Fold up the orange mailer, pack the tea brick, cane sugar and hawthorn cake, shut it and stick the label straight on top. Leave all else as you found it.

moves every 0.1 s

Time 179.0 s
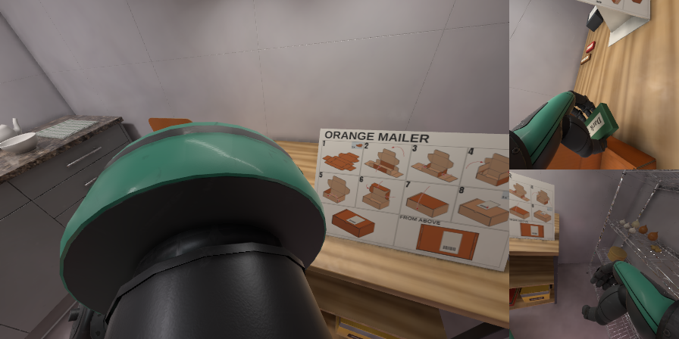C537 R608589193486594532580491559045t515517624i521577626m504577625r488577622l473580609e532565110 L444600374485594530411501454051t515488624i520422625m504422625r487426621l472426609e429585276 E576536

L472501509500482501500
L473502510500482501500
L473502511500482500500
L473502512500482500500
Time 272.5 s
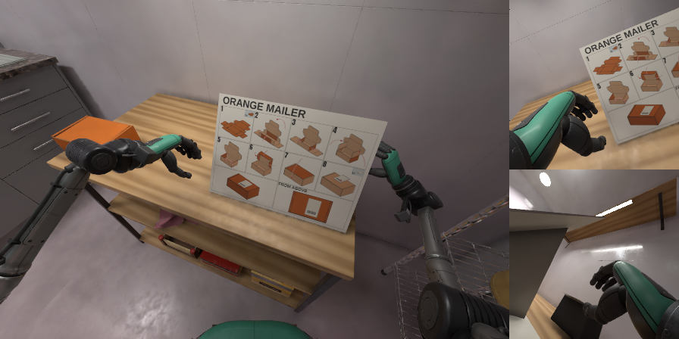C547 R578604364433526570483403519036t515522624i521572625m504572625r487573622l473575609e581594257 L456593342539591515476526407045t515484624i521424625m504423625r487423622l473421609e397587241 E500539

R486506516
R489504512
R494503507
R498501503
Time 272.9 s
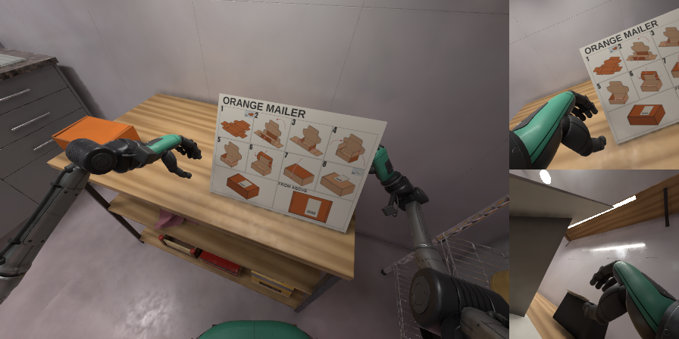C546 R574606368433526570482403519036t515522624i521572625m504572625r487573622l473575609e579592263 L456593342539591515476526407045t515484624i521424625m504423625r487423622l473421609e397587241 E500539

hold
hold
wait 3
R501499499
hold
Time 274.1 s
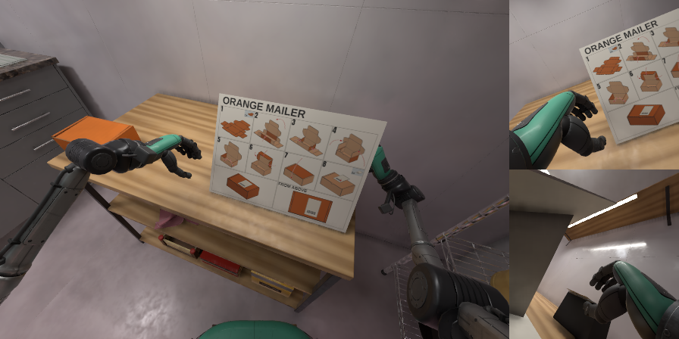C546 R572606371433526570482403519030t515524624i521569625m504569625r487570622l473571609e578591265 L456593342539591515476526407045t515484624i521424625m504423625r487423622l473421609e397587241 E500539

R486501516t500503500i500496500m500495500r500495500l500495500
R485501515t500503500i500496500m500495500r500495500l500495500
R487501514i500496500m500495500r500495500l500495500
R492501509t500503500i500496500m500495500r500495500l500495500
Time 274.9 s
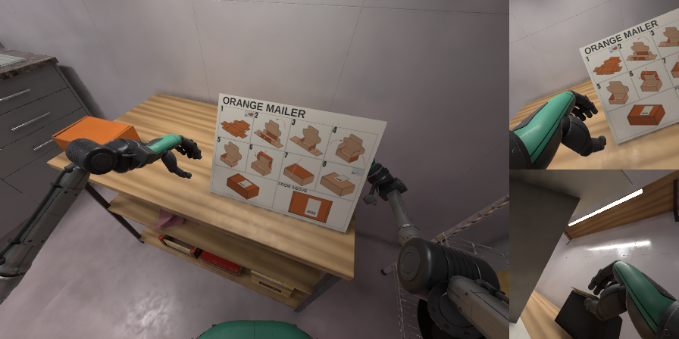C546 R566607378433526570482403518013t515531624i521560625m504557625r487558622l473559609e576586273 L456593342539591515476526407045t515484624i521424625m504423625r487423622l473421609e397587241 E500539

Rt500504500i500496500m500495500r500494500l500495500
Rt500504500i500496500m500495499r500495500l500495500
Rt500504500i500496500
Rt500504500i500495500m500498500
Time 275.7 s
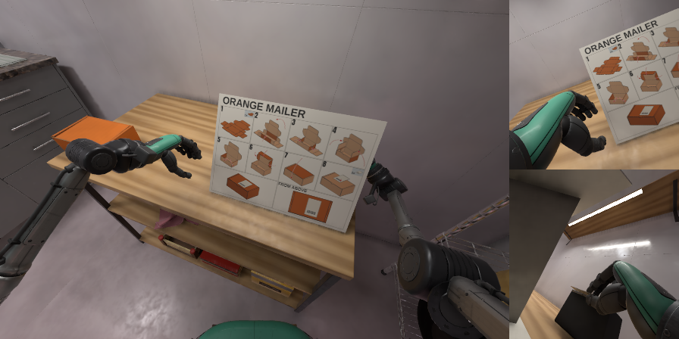C546 R566607378433526570482403518000t515537625i521552626m504552626r487551622l473553609e576586273 L456593342539591515476526407045t515484624i521424625m504423625r487423622l473421609e397587241 E500539

Rt500503499i500497499m500498500r500496500l500496500
Rt500507498i500494498m500497499
Rt501511495i499491496m500495498r501497499
Ri499493497m500497498r501496498
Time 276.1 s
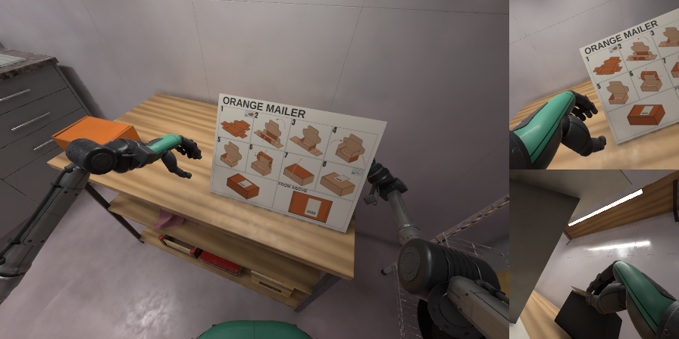C546 R566607378433526570482403518000t515538625i521551626m504551625r487549623l473549609e576586273 L456593342539591515476526407045t515484624i521424625m504423625r487423622l473421609e397587241 E500539

R499497497t501513495i499492497m500496499
R498493494r500498499
R498491491t502512496m500497499
R498489489
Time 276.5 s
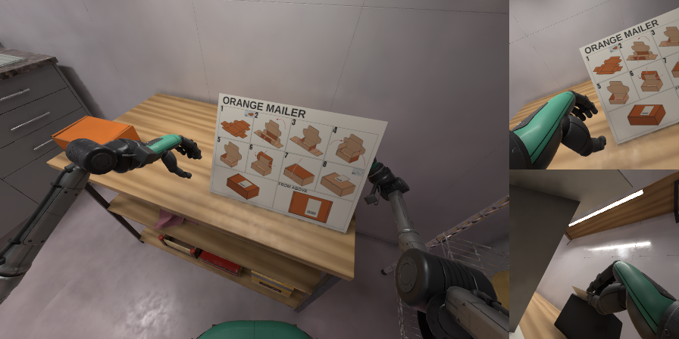C547 R565605377433526570482403518000t515539624i521551625m504550625r487548622l473549609e574590268 L456593341539591515476526407045t515484624i521424625m504423625r487423622l473421609e397587241 E500539

R498489491
R498489492
R498480492e502509484
R498470492
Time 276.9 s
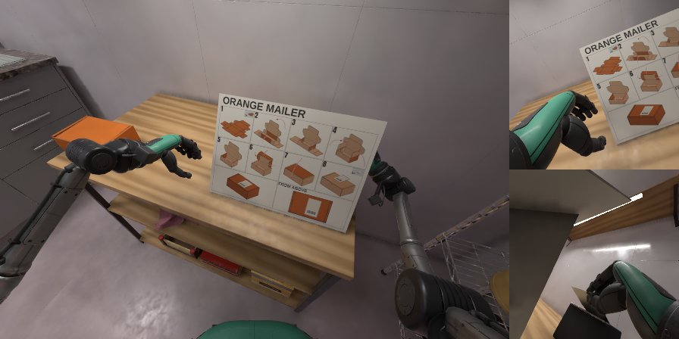C546 R564600373434526570482403519000t515539624i521551626m503550625r487548622l473549609e574594262 L456593342539591515476526407045t515484624i521424625m504423625r487423622l473421609e397587241 E500539

R498465492
R498465491
R498465492
R498467492
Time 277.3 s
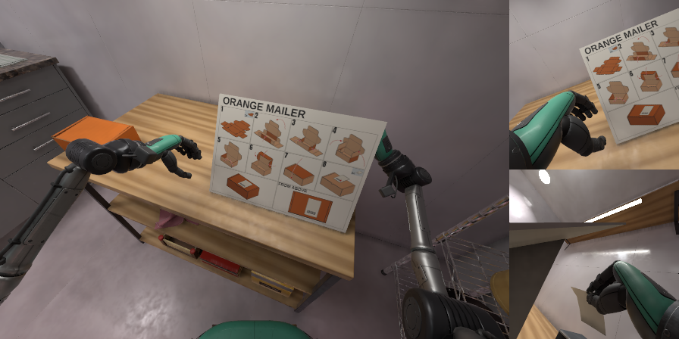C546 R564584370434526570482403519000t515539624i521551626m503550625r487548622l473549609e575597256 L456593342539591515476526407045t515484624i521424625m504423625r487423622l473421609e397587241 E500539

R498478495
hold
hold
R500500500500499501500
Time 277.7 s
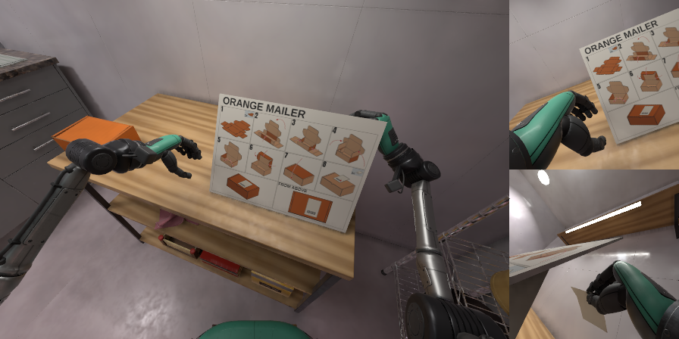C546 R563578368434526570482403519000t515539624i521551626m503550625r487548622l473549609e575597255 L456593342539591515476526407045t515484624i521424625m504423625r487423622l473421609e397587241 E500539

hold
R502499499
R516499494
R531499488
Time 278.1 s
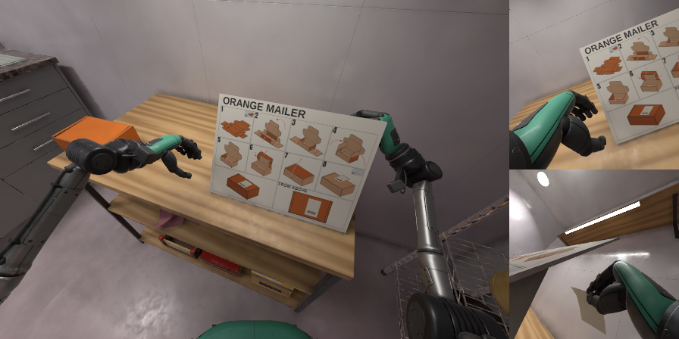C546 R566578367433525570483403518000t515539624i521551626m503550625r487548622l473549609e577597254 L456593342539591515476526407045t515484624i521424625m504423625r487423622l473421609e397587241 E500539

R539498483e520496491
R540497481
R538497479
R535497476
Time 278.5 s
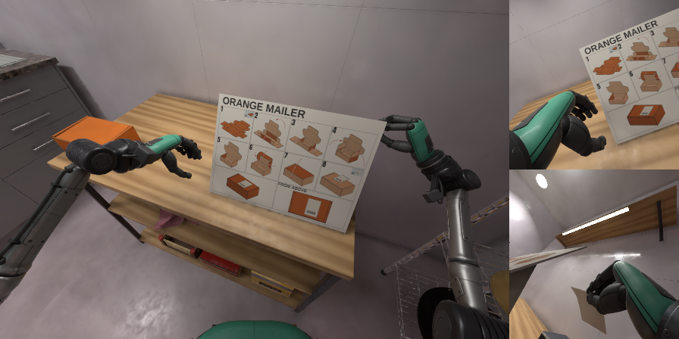C546 R583577360433525570483403519000t515539624i521551626m503550625r487548622l473549609e584596251 L456593342539591515476526407045t515484624i521424625m504423625r487423622l473421609e397587241 E500539

R532496473
R530496470501500499500
R525496466
R520496463500500500500e508502472
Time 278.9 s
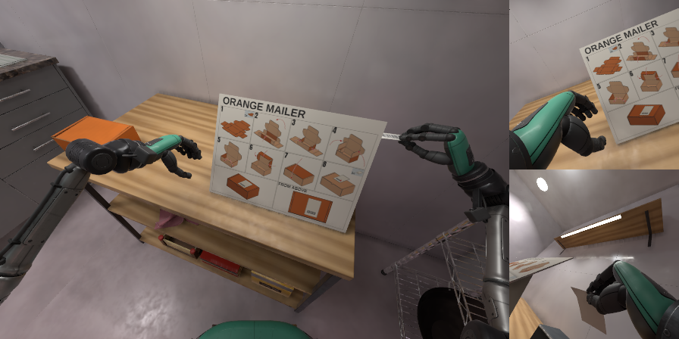C546 R596575347433525570482403518000t515539624i521551626m503550625r487548622l473549609e589596243 L456593342539591515476526407045t515484624i521424625m504423625r487423622l473421609e397587241 E500539

R513495460
R507495458
R500495457
R494495457
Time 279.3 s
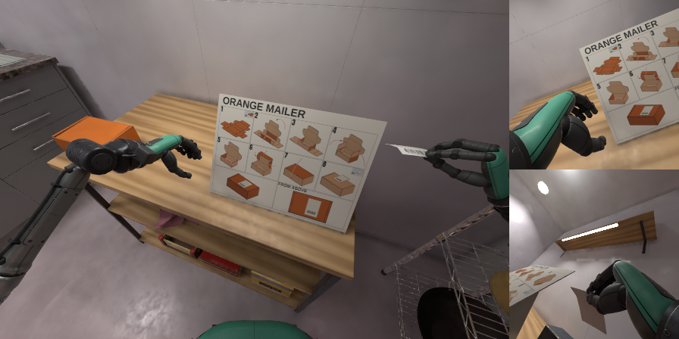C546 R600573329434526570482403518000t515539624i521551626m503550625r487548622l473549609e589598228 L456593342539591515476526407045t515484624i521424625m504423625r487423622l473421609e397587241 E500539

R490495458e487505464
R486496459e485503464
R483497460
R482497461
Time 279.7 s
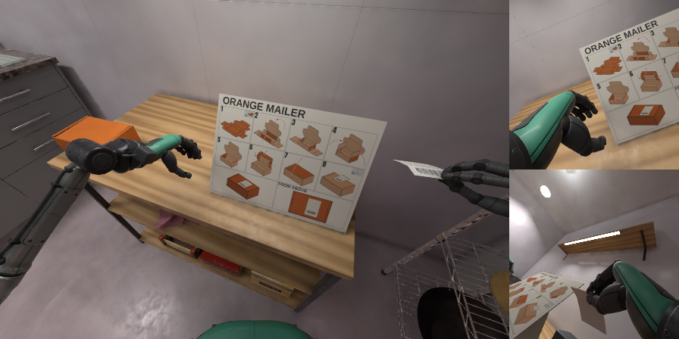C546 R594572311434526570482403519000t515539624i521551626m503550625r487548622l473549609e582599213 L456593342539591515476526407045t515484624i521424625m504423625r487423622l473421609e397587241 E500539

R480497462
R478497462
R477497462e473495468
R478497465
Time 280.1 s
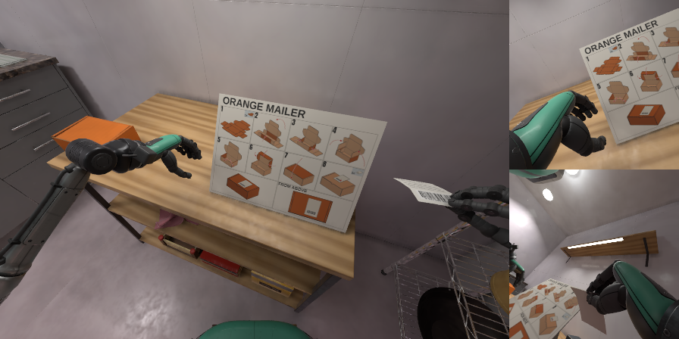C546 R587570297434526571482403519000t515539624i521551626m503550625r487548622l473549609e570599199 L456593342539591515476526407045t515484624i521424625m504423625r487423622l473421609e397587241 E500539

R485498477
hold
hold
hold
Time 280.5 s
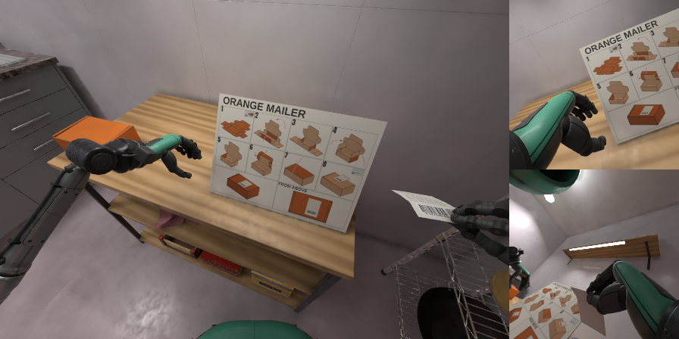C546 R582570289434525570483403518000t515539624i521551626m503550625r487548622l473549609e565597194 L456593342539591515476526407045t515484624i521424625m504423625r487423622l473421609e397587241 E500539

hold
hold
hold
R499500499
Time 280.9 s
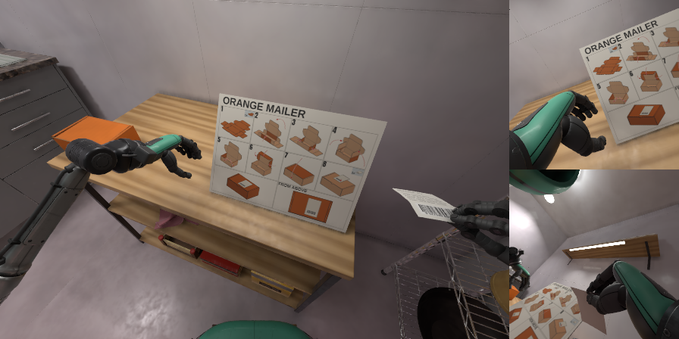C546 R582570289433525570483403518000t515539624i521551626m503550625r487548622l473549609e565597194 L456593342539591515476526407045t515484624i521424625m504423625r487423622l473421609e397587241 E500539

hold
hold
hold
B500501500
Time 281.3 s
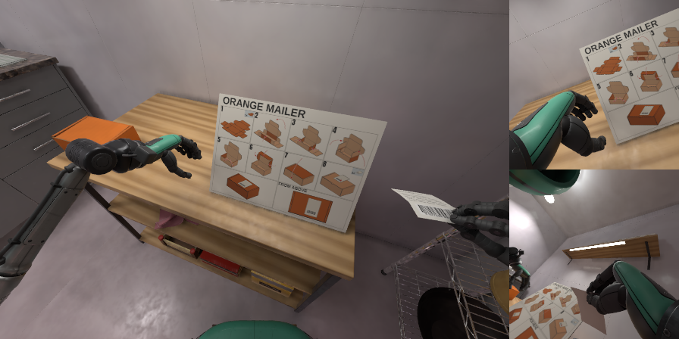C546 R582570289433525570483403518000t515539624i521551626m503550625r487548622l473549609e565597194 L456593342539591515476526407045t515484624i521424625m504423625r487423622l473421609e397587241 E500539

B500504499
B501509498
B502515496
R498499501 B503521495
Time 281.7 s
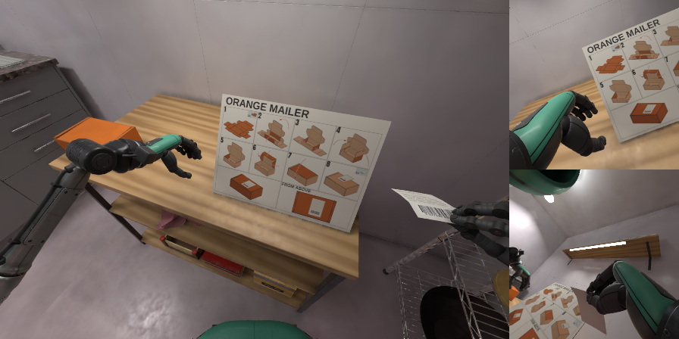C546 R582570289433525570483403518000t515539624i521551626m503550625r487548622l473549609e566597194 L456593342539591515475526407045t515484624i521424625m504423625r487423622l473421609e398587241 E500539

Ri499491496m501498499 B503526493
B504531492
B504536491
R499499500 B505540490
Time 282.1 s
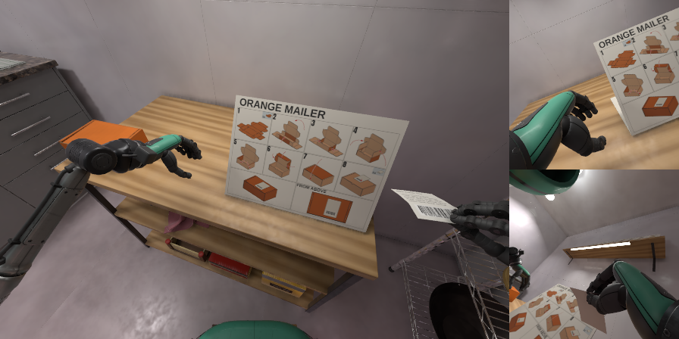C546 R582570289433525570483403518000t515539624i521550625m504550625r487548622l473549609e567597194 L456593342539591515475526407045t515484624i521424625m504423625r487423622l473421609e399587240 E500539

B506545488
B506549487
B506553487
B507556486
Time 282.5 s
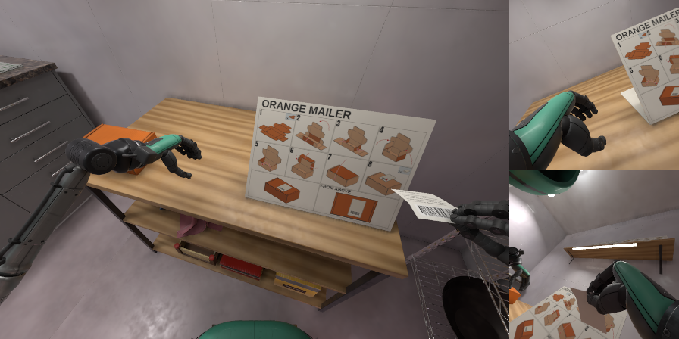C546 R582570289433525570483403518000t515539624i521550625m504550625r487548622l473549609e565597194 L456593342539591515476526407045t515484624i521424625m504423625r487423622l473421609e397587241 E500539

B508559485
B508562484
B509564484
B509566483
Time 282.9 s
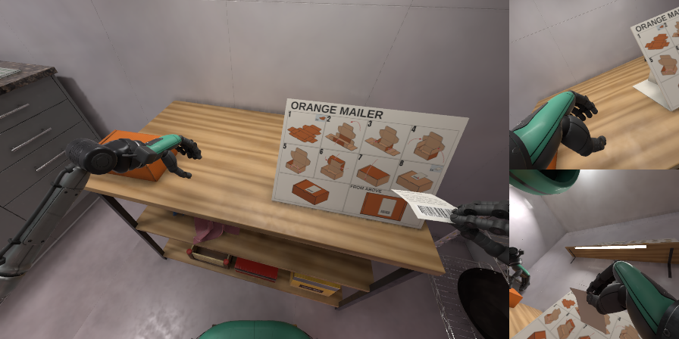C546 R582570289433525570483403518000t515539624i521550625m504550625r487548622l473549609e565597194 L456593342539591515476526407045t515484624i521424625m504423625r487423622l473421609e397587241 E500539

B509568483
B509569483
B509569483
B509569482
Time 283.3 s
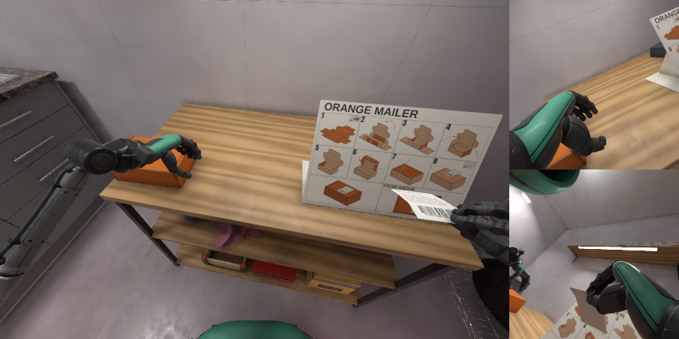C546 R582570289433525570483403518000t515539624i521550625m504550625r487548622l473549609e569597194 L456593342539591515476526407045t515484624i521424625m504423625r487423622l473421609e401587240 E500539

B509569482
B509568483
B509567483
B508566483
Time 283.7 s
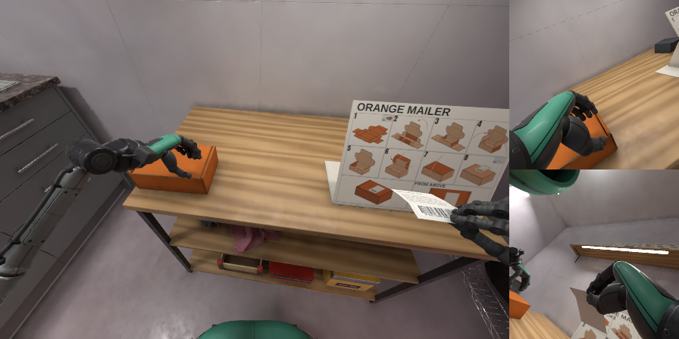C546 R582570289433525570483403518000t515539624i521550625m504550625r487548622l473549609e569597194 L456593342539591515476526407045t515484624i521424625m504423625r487423622l473421609e401587240 E500539

B508564484
B508561485
B508558485
B507555486
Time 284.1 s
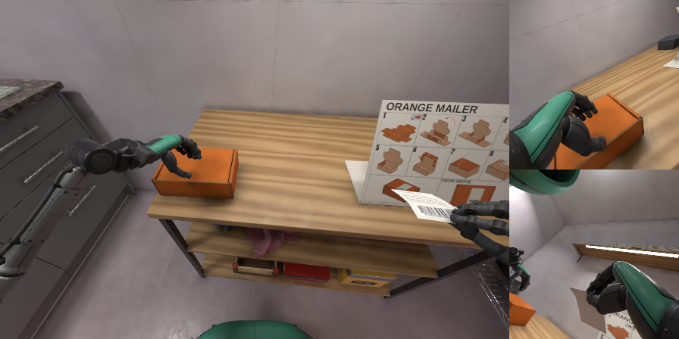C546 R582570289433525570483403518000t515539624i521550625m504550625r487548622l473549609e568597194 L456593342539591515476526407045t515484624i521424625m504423625r487423622l473421609e400587240 E500539

B506551487
B506547488
B506543489
B505539490
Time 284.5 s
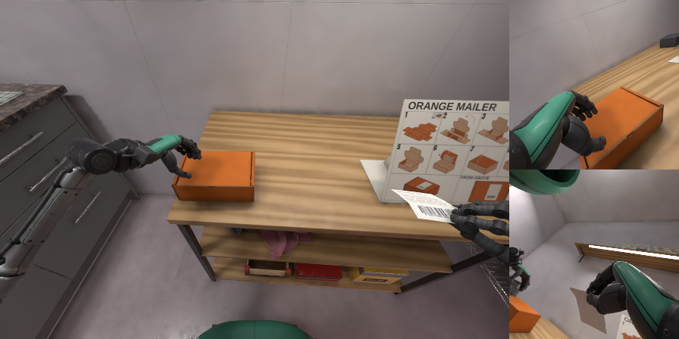C546 R582570289433525570483403518000t515539624i521550625m504550625r487548622l473549609e568597194 L456593342539591515476526407045t515484624i521424625m504423625r487423622l473421609e399587240 E500539

B504534491
B503529493
B503524494
B502519495
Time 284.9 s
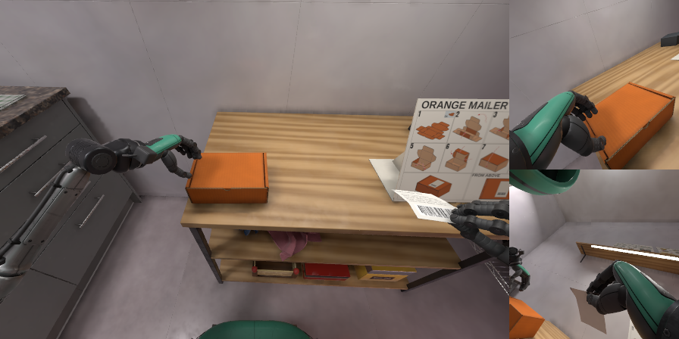C546 R582570289433525570483403518000t515539624i521550625m504550625r487548622l473549609e566597194 L456593342539591515476526407045t515484624i521424625m504423625r487423622l473421609e397587241 E500539

B502514496
B501508498
hold
hold
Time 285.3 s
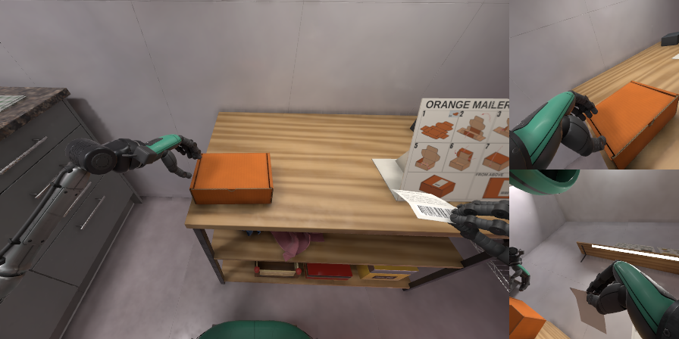C546 R582570289433525570483403518000t515539624i521550625m504550625r487548622l473549609e565597194 L456593342539591515476526407045t515484624i521424625m504423625r487423622l473421609e397587241 E500539

R487502512500499500500 L502499502501504501500t500499500i500501500m500501500r500502500
R470504525500497500500 L500499505502508502500t500495500i500504500m500505500r500506500l500504500
R462504530500497500500e500503506 L499500507502509503500
R463504530500497501500e514497497 L501500507502509503500t500495500i500504500m500505500r500506500l500504500
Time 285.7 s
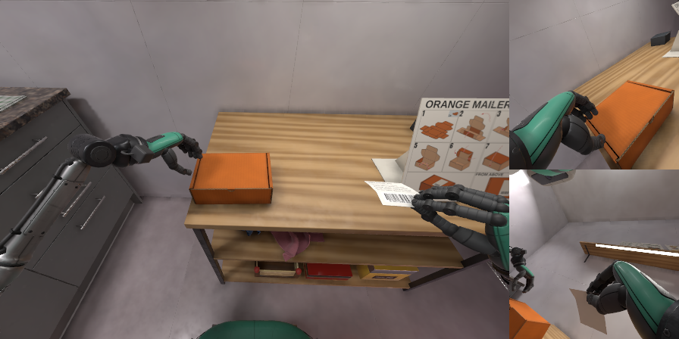C547 R570571298431525568482403517000t515539624i521550625m504550625r487548622l473549609e565599197 L456593343538592513465528411037t515480624i521427625m504428625r487428622l473424609e397585243 E500539

R464504528500497501500e525493495 L502499506503509503500t500496500i500504500m500505500r500506500l500504500
R464505527500497501500t503512496i499492497e527493500 L502499505503509503500t500496500i500504500m500505500r500506500l500504500
R463506527500497500500e518499509 L502500505503510503500t500496500i500504500m500505500r500506500l500504500
R462506527500497500500e506506517 L502500506502510503500t500496500i500504500m500505500r500506500l500505500
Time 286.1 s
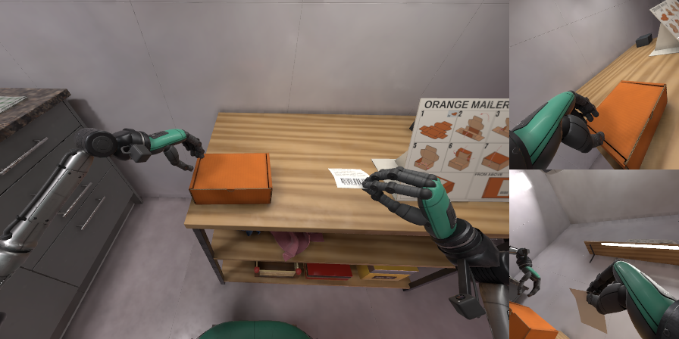C546 R553574310427524564482403516000t515539624i521551625m504550625r487548622l473549609e574597198 L457593346535593512451529418028t515475624i521432625m504433625r487435622l473429609e396584248 E500539

R462506527499497500500e499509521 L502500507502509503500t500496500i500504500m500505500r500506500l500505500
R462507526499497500500e497509522 L502500506502509503500t500496500i500504500m500505500r500506500l500505500
R461507525500498500500e501507522 L502500505503509502500t500496500i500504500m500505500r500506500l500505500
R461507524500498500500e500507523 L502500505503509502500t500495500i500504500m500505500r500506500l500505500
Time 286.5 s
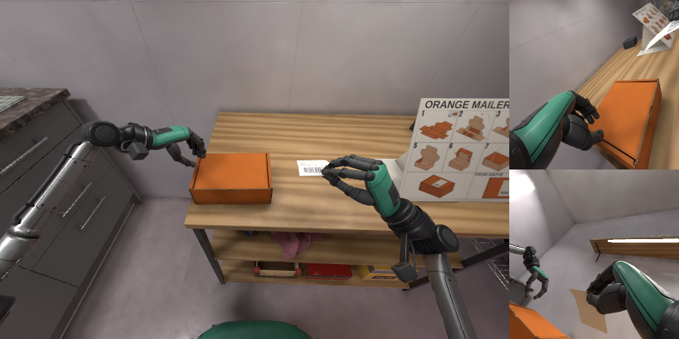C546 R536577321424524560482403516000t515539624i521551625m504550625r487548622l473549609e574601208 L458593349533594511439530427018t515471624i521437625m504440625r487442622l473435609e397582253 E500539

R461507523500497500500e495507525 L502500506502509503500t500495500i500504500m500505500r500506500l500505500
R460508523500497500500e491507526 L502500506502509503500t500495500i500504500m500505500r500506499l500505500
R460509522500497501500e495505526 L502500506502510503500t500495500i500504500m500505500l500505500
R459509521500497501500e498504527 L502500506503509503500t500495500i500505500m500505500l500505500
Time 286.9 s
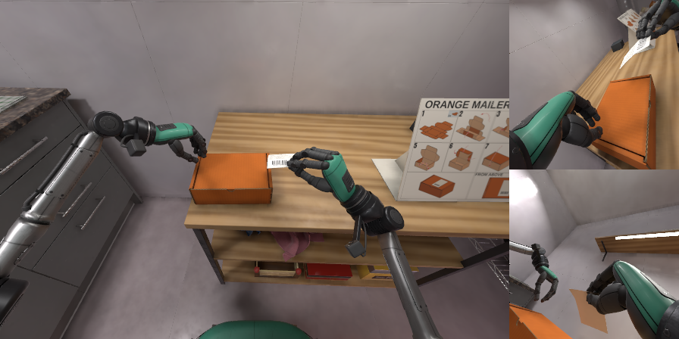C546 R519580330421523556482403515000t515539624i521551625m504550625r487548622l473549609e571604219 L459593351530595510428529437006t515465624i521441625m504446626r487449621l473441609e399581258 E500539

R459510520500497500500e494503527 L503500505503509503500t500495500i500505500m500505500l500505500
R459511519499497500500e494502527 L503500505502509503500t500495500i500505500l500505500
R458512518499497500500e496500527 L502500505502509503500t500495500i500505500
R460513516500497500500e494500526 L503501506502509503500t500499500i500501500
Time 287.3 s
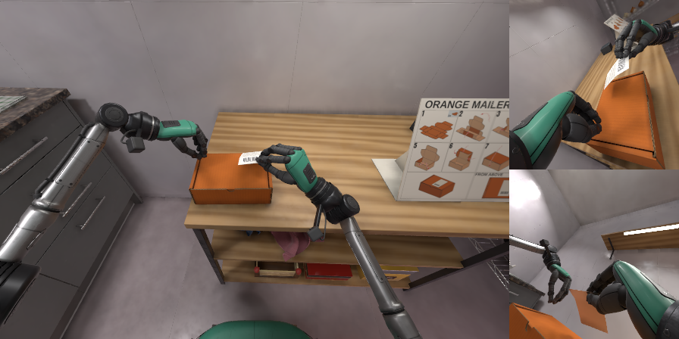C546 R501585338418523552481403514000t515539624i521551625m504550625r487548622l473549609e569605231 L460594353527596509419528449000t515459625i521447626m504450626r487449621l472446609e401579263 E500539

R466512513500498500500e488500521 L503500506503510503500t500494498i500503499m500502499
R472510510500498500500e486501515 L502500505503510503500t501490496i500505498m500503498
R479507506 L502500505502509503500t501488496i500506498
R485506504 L502500505502508503500t501493498i500504499m500501499
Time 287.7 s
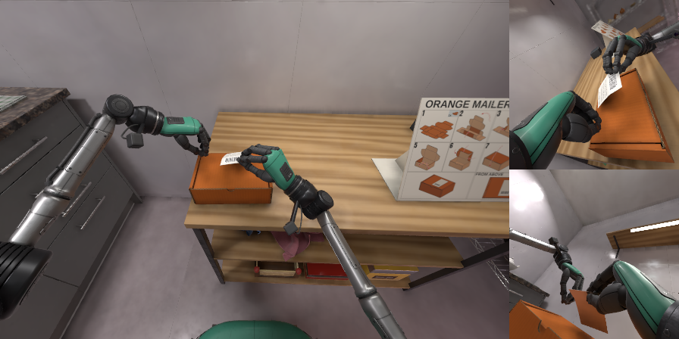C546 R490589341416523550482403513000t515539624i521551625m504550625r487548622l473549609e563605238 L461594356525597509411526462000t515456624i521447625m504451625r487449621l473447609e404577268 E500539

R492504502 L502499503502505502500t500498499i499502499
R498501501
Lt500498499m500501500
hold
